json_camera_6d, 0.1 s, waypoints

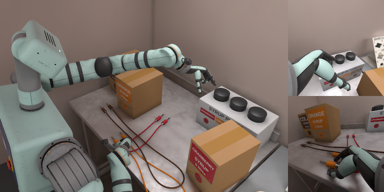R -118 214 1084, -52 15 84, 75 -40 53, 18, tips 13 18 104, 13 61 105, 5 37 63. L 256 -35 962, 43 90 2, -77 38 -52, 54, tips 13 6 105, 13 -84 105, 5 -37 62. Base. Camera 828, 0 -80 -60
{"right": {"position": [-0.118, 0.214, 1.084], "rotation": [-0.414, -0.906, -0.092, 0.748, -0.395, 0.534], "gripper": 0.018, "thumb": [0.013, 0.018, 0.104], "index": [0.013, 0.061, 0.105], "middle": [0.005, 0.037, 0.063]}, "left": {"position": [0.256, -0.035, 0.962], "rotation": [0.472, -0.210, -0.856, -0.769, 0.377, -0.516], "gripper": 0.054, "thumb": [0.013, 0.006, 0.105], "index": [0.013, -0.084, 0.105], "middle": [0.005, -0.037, 0.062]}, "base": [0.000, 0.000, 0.000]}

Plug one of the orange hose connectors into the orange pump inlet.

{"right": {"position": [-0.119, 0.214, 1.084], "rotation": [-0.405, -0.909, -0.098, 0.752, -0.392, 0.530], "gripper": 0.010, "thumb": [0.012, 0.025, 0.105], "index": [0.013, 0.055, 0.105], "middle": [0.005, 0.037, 0.063]}, "left": {"position": [0.255, -0.036, 0.963], "rotation": [0.471, -0.203, -0.859, -0.769, 0.382, -0.512], "gripper": 0.054, "thumb": [0.013, 0.006, 0.105], "index": [0.013, -0.085, 0.105], "middle": [0.005, -0.037, 0.062]}, "base": [0.000, 0.000, -0.001]}
